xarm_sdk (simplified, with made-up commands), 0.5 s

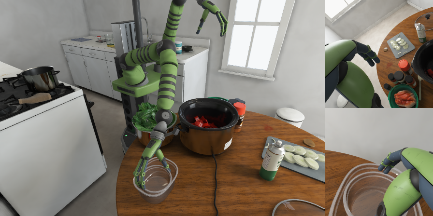R 664 -722 822, 36 -27 -89, -20 -96 21, 118, tips 15 -30 140, 23 111 143, 6 111 143. L 579 -97 1277, 0 0 -100, -100 0 0, 118, tips 15 27 141, 23 -110 144, 6 -110 144. Camera 977 -1070 1430, -52 68 -52, 81 59 -4
right.set_servo_cartesian([663.9, -721.8, 822.1, 166.6, -23.5, -6.4])
right.set_gripper_position(850)
right.move_thumb(15.1, -30.1, 139.8)
right.move_index(23.1, 111.2, 143.3)
right.move_middle(5.7, 111.2, 143.1)
left.set_servo_cartesian([578.8, -97.4, 1277.0, 179.9, 0.1, -90.0])
left.set_gripper_position(850)
left.move_thumb(15.1, 27.5, 140.9)
left.move_index(23.2, -110.2, 143.8)
left.move_middle(6.1, -110.3, 143.7)

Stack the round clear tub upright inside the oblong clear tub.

right.set_servo_cartesian([664.4, -721.1, 874.0, 166.6, -23.5, -6.4])
right.set_gripper_position(848)
right.move_thumb(15.0, -29.9, 139.8)
right.move_index(23.0, 112.0, 143.1)
right.move_middle(5.7, 111.7, 143.1)
left.set_servo_cartesian([578.8, -97.3, 1277.0, 179.9, 0.0, -90.0])
